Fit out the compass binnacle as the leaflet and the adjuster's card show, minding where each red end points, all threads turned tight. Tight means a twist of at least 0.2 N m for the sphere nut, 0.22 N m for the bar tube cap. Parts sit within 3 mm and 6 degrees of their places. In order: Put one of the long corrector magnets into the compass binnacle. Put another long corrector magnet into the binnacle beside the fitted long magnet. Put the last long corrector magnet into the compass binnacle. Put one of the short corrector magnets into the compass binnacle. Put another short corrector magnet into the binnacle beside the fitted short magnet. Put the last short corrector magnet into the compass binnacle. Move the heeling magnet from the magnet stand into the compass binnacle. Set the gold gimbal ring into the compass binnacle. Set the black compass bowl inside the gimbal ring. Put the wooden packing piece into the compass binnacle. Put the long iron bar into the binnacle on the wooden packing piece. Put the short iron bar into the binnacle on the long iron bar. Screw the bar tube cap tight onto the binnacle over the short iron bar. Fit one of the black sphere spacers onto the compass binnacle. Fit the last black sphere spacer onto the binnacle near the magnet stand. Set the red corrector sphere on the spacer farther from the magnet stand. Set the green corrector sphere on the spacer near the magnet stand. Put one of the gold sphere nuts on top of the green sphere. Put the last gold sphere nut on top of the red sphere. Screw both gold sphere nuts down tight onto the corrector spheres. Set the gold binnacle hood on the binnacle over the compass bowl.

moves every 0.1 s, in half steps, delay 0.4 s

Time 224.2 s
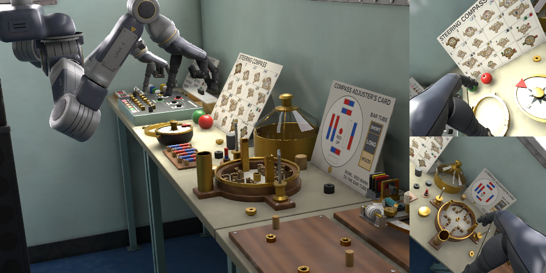C516 R490573619500600500590500543096t515488623i524605624m506606625r490540566l478539560e422581591 L457603795500600500410500457096t515512623i524395624m506394625r490459566l478461560e378600810

B513437482
B512439482
B512442484
B511446485
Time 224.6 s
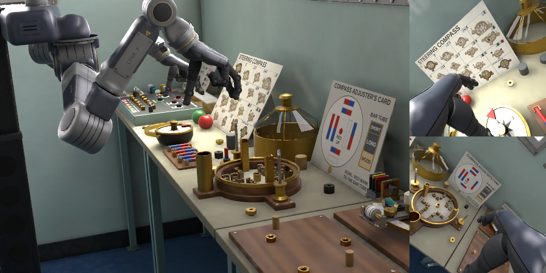C516 R502573589500600500593500538096t515488623i524605624m506606625r490540566l478539560e432581565 L479603766500600500407500462096t515512623i524395624m506394625r490459566l478461560e400600786

B510451486
B509457487
B508463489
B506469491
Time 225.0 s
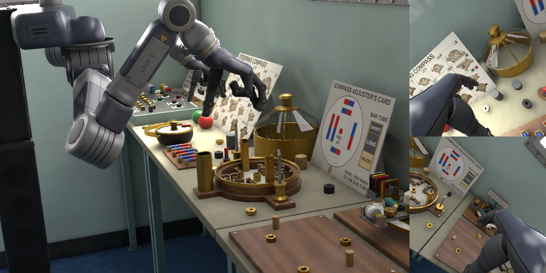C516 R513574558500600500594500533096t515488623i524605624m506606625r490540566l478539560e442581539 L499603737500600500405500467096t515512623i524395624m506394625r490459566l478461560e422600761

B505477494
B503485496
B502493498
hold
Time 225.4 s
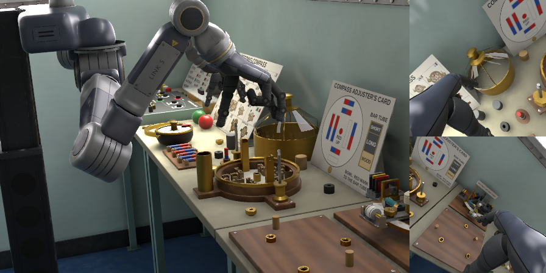C516 R519574536500600500596500529096t515488623i524605624m506606625r490540566l478539560e447581520 L513603715500600500404500471096t515512623i524395624m506394625r490459566l478461560e436600743

hold
hold
hold
hold
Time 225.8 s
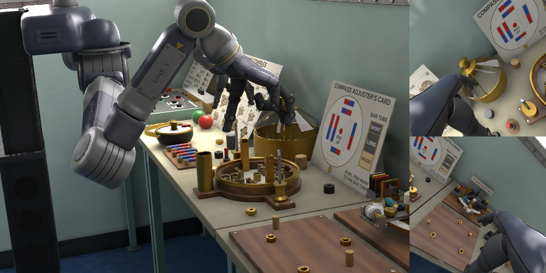C516 R522574528500600500596500528096t515488623i524605624m506606625r490540566l478539560e449581512 L518603707500600500404500472096t515512623i524395624m506394625r490459566l478461560e441600736

hold
hold
hold
L479506515499516498500t500495501i500509501m500506500
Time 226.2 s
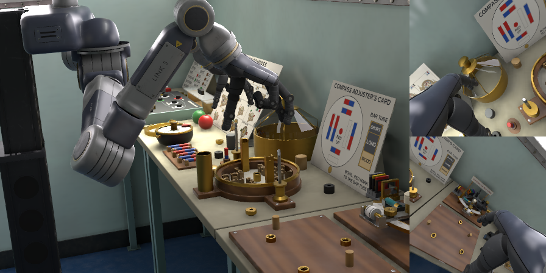C516 R521573529500600500596500528096t515488623i524605624m506606625r490540566l478539560e450581513 L518603708500600500404500472096t515512623i524395624m506394625r490459566l478461560e441600736

L460514531499536498500t500488501i500515501m500512500
L446520542501550497500i500514500m500512500
L435524548501558497500t500487500i500511500m500512500
L433528551499562498500t500487500i500512500m500512500
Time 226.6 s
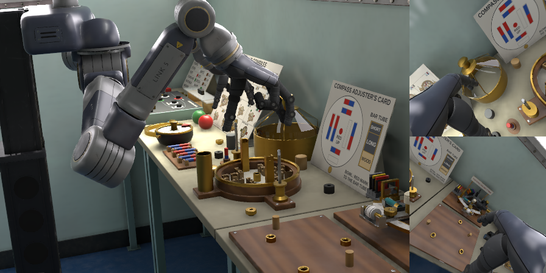C516 R522574529500600500596500528096t515488623i524605624m506606625r490540566l478539560e450581513 L518603707500600500404500472096t515512623i524395624m506394625r490459566l478461560e442600736

L433528551498564497500t500486500i500513500m500512500
L435528550498564497500t500487500i500512500m500512500
L435528550499562498500t500489500i500512500m500512500e453498502
L433530551499562498500t500490500i500512500m500512500e463490508
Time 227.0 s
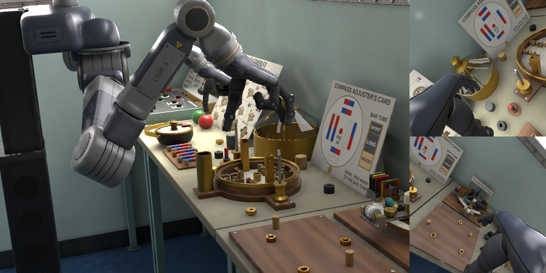C516 R521573529500600500596500528096t515488623i524605624m506606625r490540566l478539560e449581513 L507607716501600500400501507076t515500624i524411625m506407625r490459566l478461560e424607736

L433532551499564498500t500491500i500512500m500512500e470486513
L436536549499564498500t500491500i500505500m500512500e467470527
L438544548499560498500t500490500i500504500m500505500e460452538
L443556545499554498500t500497500m500505500e460448538
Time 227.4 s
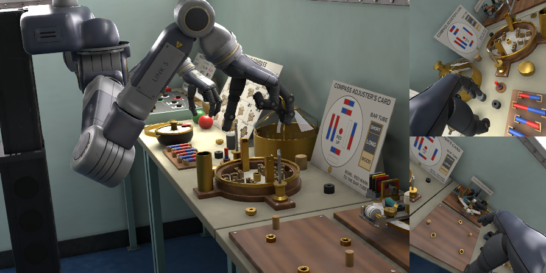C516 R521573529500600500596500528096t515488623i524605624m506606625r490540566l478539560e450581513 L493614727503600498415504552044t515484624i524426625m506422625r490459566l478461560e410609735

L452564537499546498500t500496500e470454532
L468560524500530500500t500498499i500502499m500503499e486476515
L484550512500514500500t500493498i499504499m500504498r500500498l500500498e498498501
L493530504500506500500t500499500i500499500m501500500r500501500l501500500
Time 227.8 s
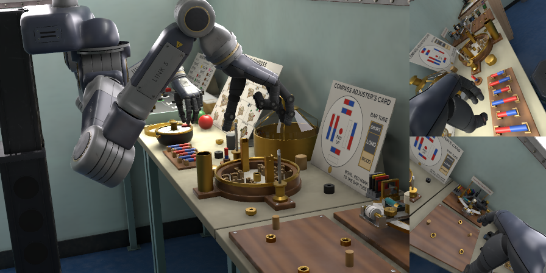C516 R521573529500600500596500528096t515488623i524605624m506606625r490540566l478539560e450581513 L480621736503600495444506582024t515474624i524436626m506435626r490459566l478461560e402603740

Li500499501
Lt500502501m500498501r500500501l500500501
L499498498
hold
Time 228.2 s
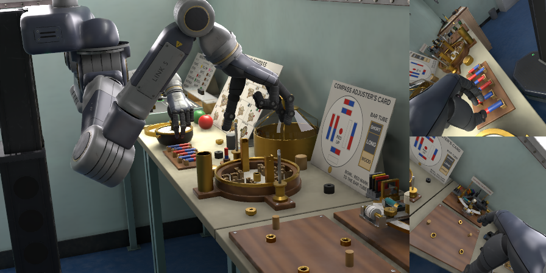C516 R521573529500600500596500528096t515488623i524605624m506606625r490540566l478539560e450581513 L471635743502600493470507595014t515468624i524439625m506439625r490459566l478461559e398598743

hold
L499512498
L500524496
L500528496
L499526498
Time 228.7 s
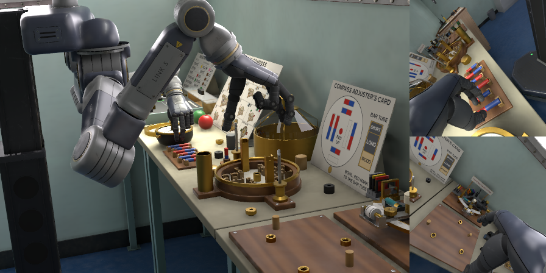C516 R521573529500600500596500528096t515488623i524605624m506606625r490540566l478539560e450581513 L471636743502600493471507595015t515469624i524438626m506438625r490460566l478461560e398598743

L498516501
L498504501
hold
hold
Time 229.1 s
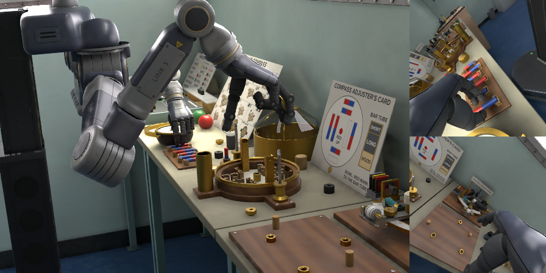C516 R521573529500600500596500528096t515488623i524605624m506606625r490540566l478539560e450581513 L472641743502600493471507595015t515469624i524438626m506438625r490460566l478461560e398600742

hold
hold
L496498500
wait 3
Lt500495500i500506500m500505500
L500502500
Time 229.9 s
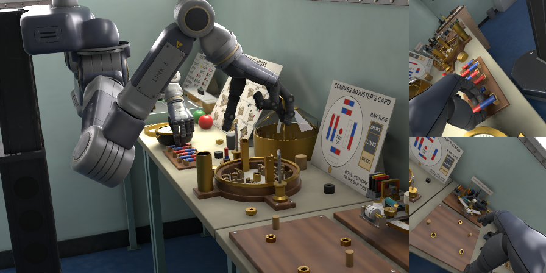C516 R521573529500600500596500528096t515488623i524605624m506606625r490540566l478539560e450581513 L471643743502600493471507595015t515469624i524438626m506438625r490460566l478461560e398600741

Lt500495500i500507499m500505500
Lt500499500i500503499m500501500
Lt501492497i499506498m500503498r500500499l501500499
L498496501t501484495i498509497m500506497r500500497l501500497
L499468498t502480492i497511496m500509496
L504436491503500501500r500500497
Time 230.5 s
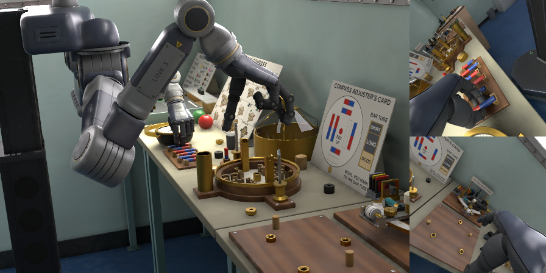C516 R521573529500600500596500528096t515488623i524605624m506606625r490540566l478539560e450581513 L471643743502600493471507595009t515466625i524442626m506442626r490460566l478461560e398601741

L518414468505500501500t502480493i498512496m499510496r500500497l501499497e509472523
L534406443511500503500t502481493e523466528
L547418423515500505500r500500497e544468527
L557434413516500504500i497511496r500500497l500500498e562468526
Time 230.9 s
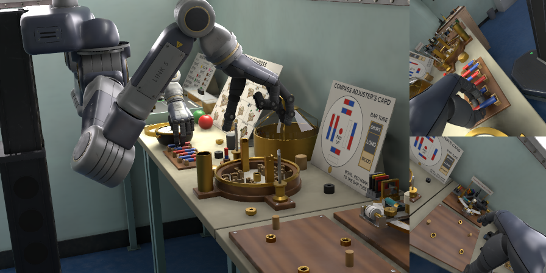C516 R522573529500600500596500528096t515488623i524605624m506606625r490540566l478539560e450581513 L472640743502600493471507595006t515464624i524443626m507443625r490460564l479461558e398600742

L561448406516500504500e578468521
L561458403517500506500t503480492r500499497l500500498e594464517
L564466400517500506500e606458510
L563470398519500505500e616454499
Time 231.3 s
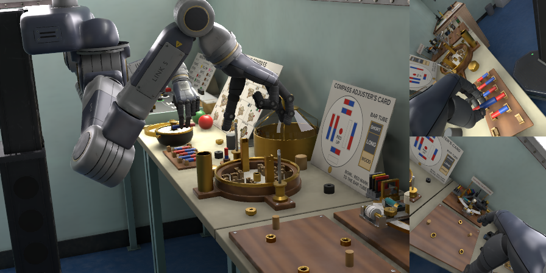C516 R521573529500600500596500528096t515488623i524605624m506606625r490540566l478539560e450581513 L479621732499600502471498596006t515464624i525444626m506443625r490460561l479460555e404593747

L564474400519500505500r499499499l500499499e623452483
L565476399519500505500e627450467
L565476399519500505500e627446451
L565476399519500505500r500498499l500499499e622444435
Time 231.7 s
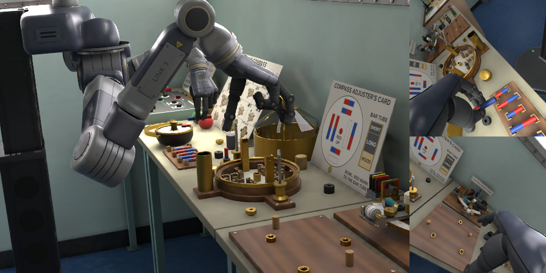C516 R522573529500600500596500528096t515488623i524605624m506606625r490540566l478539560e450581513 L493612711495599515472484594006t515464624i524444626m506443625r490459557l479460552e424585751

L564476397518500503500e613446419
L560480402518500503500e602450405
L550494419514500504500
L537514441511502503500
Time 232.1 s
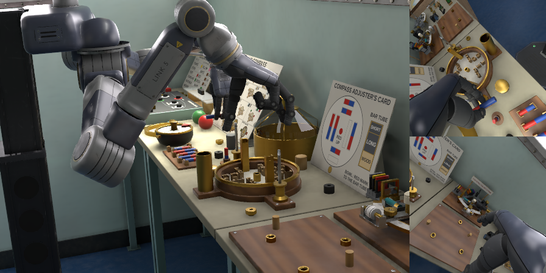C516 R522573529500600500596500528096t515488623i524605624m506606625r490540566l478539560e449581513 L508606689490595531473468591006t515464624i524444626m506443625r490459557l478459552e452573744

L521556464507502500500
L510594482e507540477
L503610494500500500500e495548491
L500606500
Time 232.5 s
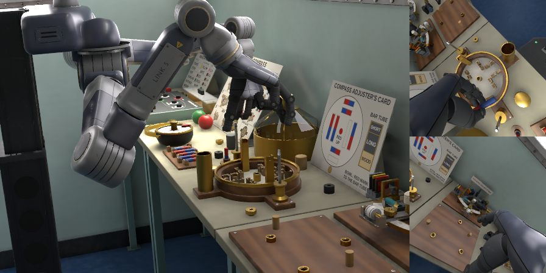C516 R522574528500600500596500528096t515488623i524605624m506606625r490540566l478539560e449581513 L521602668486589543474455585006t515464624i524444626m506443625r490457556l478458551e474563725

L497586499
L497560499
L497530499
hold
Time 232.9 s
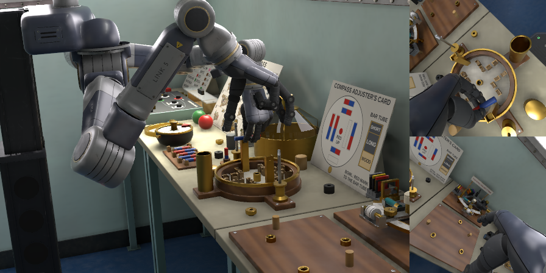C516 R521574529500600500596500528096t515488623i524605624m506606625r490540566l478539560e449581513 L525617663486587547475451584006t515464624i524444626m506443625r490457556l478458551e477569718

hold
hold
Lt504480493m499509495
hold
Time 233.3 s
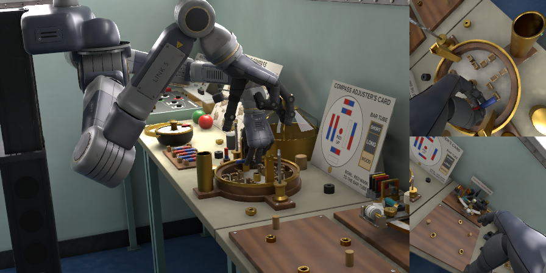C516 R522574529500600500596500528096t515488623i524605624m506606625r490540566l478539560e449581513 L525634662486587546475451584006t515464624i524444626m506443625r490457556l478458551e476577717

L498504501500496500500
L498512501499492503500
L498518501499494503500
L498518501
L497512502
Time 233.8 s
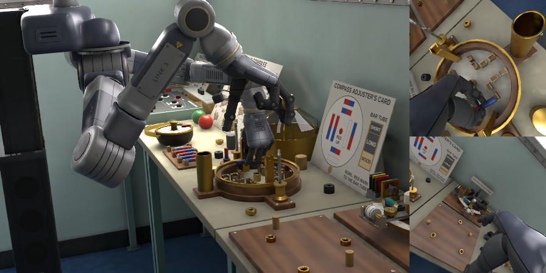C516 R522574529500600500596500528096t515488623i524605624m506606625r490540566l478539560e449581513 L525634662486587546475452584006t515464624i524444626m506443625r490457556l478458551e475577717

hold
hold
hold
hold
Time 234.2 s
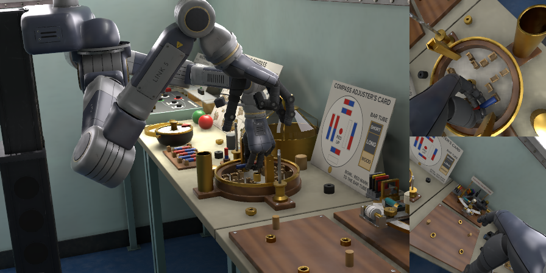C516 R522574529500600500596500528096t515488623i524605624m506606625r490540566l478539560e449581513 L525638662483587545473451583006t515464624i524444626m506444625r490457556l478458551e475579716

R492504530500492500500t500504501i500493501m500496500 L498496501t502485495i498509497m500506497
R486510562501486497500t500512501i500485501m500488500 Lt501495499i499503499m500502499
R479516587501480497500t500511501i500486501m500488500 Lt500501500i500499500m500499500
R475518603501474497500t500513500i500489500m500488500e513524513 L497494502t500502500i500498500m500498500
R475520610501472497500t500512500i500489500m500488500e517522513 L497470502t500503500i500497500m500497500
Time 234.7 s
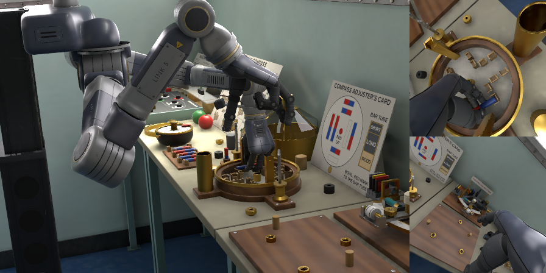C516 R521573529500600500596500528096t515488623i524605624m506606625r490540566l478539560e449581513 L525639662483587546473451583006t515464624i524444626m506443625r490457556l478458551e475579716

R475520610502472499500t500513500i500489500m500488500e523522515 L498442501t500503500i500496500m500496500e509468507
R475520610503472498500t500513500i500489500m500488500e529520518 L499414503t500502500i500496500m500497500e510454508
R475520610503472498500t500512500i500488500m500488500e534518517 L498396508497498499500r500501502l500501501e509450511
R473520611503472498500t500510500i500488500m500488500e538514517 L498398520495496499500i500499499r500502506l501502505
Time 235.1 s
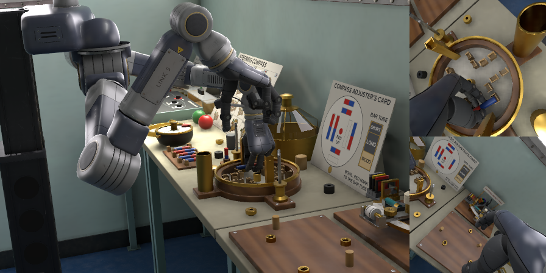C516 R519577543501600500592499539079t515499624i524591626m506595625r490540566l478539560e451587515 L525638662483587546473451583009t515466625i524442626m506442625r490457556l478458551e475579716

R475520610503474498500t500509500i500487500m500488500e531492505 L501410537491494496500r500502504l500502504
R476520612503474498500t500509500i500494500m500488500e537486504 L504436562484490493500r500503504l501501506
R475520610501472497500t500510500i500494500m500495500e555494514 L508460584479486492500r500501505
R475520610502472496500t500503500m500495500e566500529 L509472597476484491500l501501504
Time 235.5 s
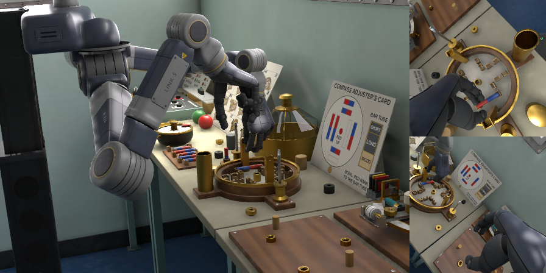C516 R514581568503600502581497558050t515514624i524578626m506581625r490540566l478539560e457591519 L526624663483588545472452583016t515469625i524438626m506438625r490457556l478458551e477570718

R477520611503472498500t500504500e572500536 L510472603476482486500l500500502
R476522609504472500500t500502499i500498499m500497499e576498546 L510472603475482485500r500500502
R475522608503474498500t500507498i500496498m500496498r500500498l501500498e578508561 L507476603475484485500r500500501
R475520608503474498500t500501500i500499500m500499500r500499500l501500500e576510574 L506482596477484485500
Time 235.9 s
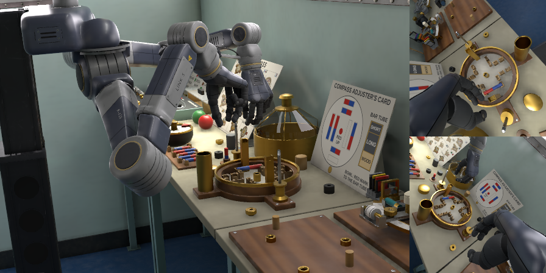C516 R509586592503600504567495574025t515525624i524565626m506566626r490540566l478539560e467589521 L527607673485592536465461585016t515469625i524438625m506438625r490460561l478461556e470566729

R476522609503474498500t500504500i500499500m500498500r500500499l500500499e570506575 L505490587480484486500
R475524608503472498500t501506498i499498499m500497499r500500497l500500498e561502575 L505506564485488490500
R477524607503472498500t500499500i500502500m500501500r500500501l500500501e553502578 L503518540491494493500
R479526606504474500500e546502582 L500512519
